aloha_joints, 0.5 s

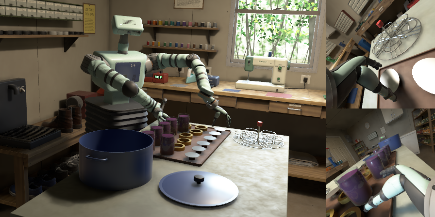R joints 83 1 -107 89 82 -155 -83, 456 71 44, 87 35 -34, 37 -93 0, 81, tips 13 -8 104, 20 87 105, 6 87 105. L joints 103 37 -126 63 -115 70 -88, 654 273 52, 0 0 -100, -56 -83 0, 78, tips 13 6 105, 20 -83 106, 5 -85 105. Torso joints 239. Base. Camera 1898 -1203 571, -75 63 -23, 63 77 5
[1.794, 0.652, -2.194, 1.104, -2.012, 1.214, -1.538, 0.96, 0.013, 0.006, 0.105, 0.020, -0.083, 0.106, 0.005, -0.085, 0.105, 1.454, 0.009, -1.865, 1.562, 1.437, -2.703, -1.452, 1.00, 0.013, -0.008, 0.104, 0.020, 0.087, 0.105, 0.006, 0.087, 0.105, 0.239, 0.000, 0.000, 0.000]

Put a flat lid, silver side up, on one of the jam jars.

[1.789, 0.641, -2.194, 1.085, -2.001, 1.237, -1.532, 0.96, 0.013, 0.006, 0.105, 0.020, -0.084, 0.106, 0.006, -0.084, 0.106, 1.528, 0.089, -1.953, 1.659, 1.118, -2.363, -1.703, 1.00, 0.013, -0.008, 0.104, 0.020, 0.087, 0.105, 0.006, 0.088, 0.105, 0.239, 0.000, 0.000, 0.000]
